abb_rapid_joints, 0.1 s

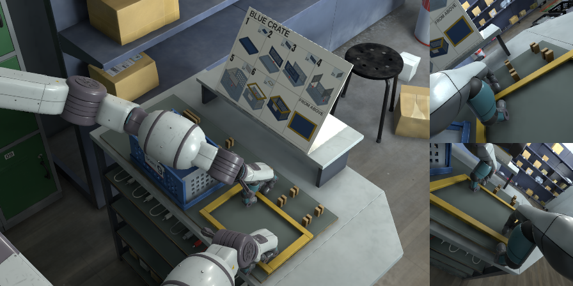R joints 47 59 -50 95 46 -41 25, 709 -389 13, 5 1 -100, 98 20 5, 15, tips 24 33 133, 26 83 135, 9 55 93. L joints 77 -3 -83 53 21 -68 80, 845 -191 10, 5 1 -100, -98 -20 -5, 15, tips 24 -33 133, 26 -83 135, 9 -54 93. Torso joints 522. Base. Camera 150 -1083 1361, 37 61 -70, 86 -52 0
T_ROB_R: MoveAbsJ [47.1,59.2,-49.5,94.9,45.8,-41.3,25.4], vmax, fine, tool0;
T_ROB_R: g_MoveTo 15.2;
T_ROB_R: Set_thumb [24.2,33.1,133.0];
T_ROB_R: Set_index [25.7,83.0,135.0];
T_ROB_R: Set_middle [8.5,54.5,93.1];
T_ROB_L: MoveAbsJ [77.4,-3.1,-82.8,53.3,21.3,-68.3,80.1], vmax, fine, tool0;
T_ROB_L: g_MoveTo 15.1;
T_ROB_L: Set_thumb [24.1,-33.1,133.1];
T_ROB_L: Set_index [25.8,-82.9,135.0];
T_ROB_L: Set_middle [8.6,-54.4,93.0];
Set_torso [522.1];
Set_base [0.0,0.0,0.0];

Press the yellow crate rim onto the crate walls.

T_ROB_R: MoveAbsJ [46.8,58.8,-49.6,94.2,45.1,-40.7,25.4], vmax, fine, tool0;
T_ROB_R: Set_thumb [24.0,33.0,133.0];
T_ROB_R: Set_index [25.7,83.4,135.0];
T_ROB_R: Set_middle [8.5,54.6,93.3];
T_ROB_L: MoveAbsJ [78.3,-3.3,-85.1,52.3,23.1,-67.0,81.2], vmax, fine, tool0;
T_ROB_L: g_MoveTo 14.9;
T_ROB_L: Set_thumb [24.3,-32.7,133.4];
T_ROB_L: Set_index [25.2,-82.3,135.0];
T_ROB_L: Set_middle [8.6,-54.4,93.6];
Set_base [-0.1,0.2,0.0];
